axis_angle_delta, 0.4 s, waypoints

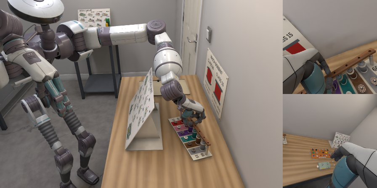R 637 -292 1269, 0 0 -100, 100 0 0, 119, tips 21 -14 152, 30 130 154, 6 130 155. L 836 303 876, 0 2 -100, -56 -83 -2, 2, tips 25 -42 133, 27 -73 135, 9 -56 78. Base. Camera 1231 -547 1643, -56 64 -53, 77 64 -4

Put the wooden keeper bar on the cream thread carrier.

right position: 0.0 0.0 0.0; rotation: -0.93 0.35 -0.13 0.3; index: 0.0 0.0 0.0; middle: 0.0 0.0 0.0
left position: 0.0 0.0 -1.0; rotation: 0.26 -0.96 -0.04 0.5; gripper: 0.0; thumb: 0.1 -0.5 -0.2; index: 0.0 0.5 -0.2; middle: 0.0 0.0 0.0
base: 0.0 0.0 0.0
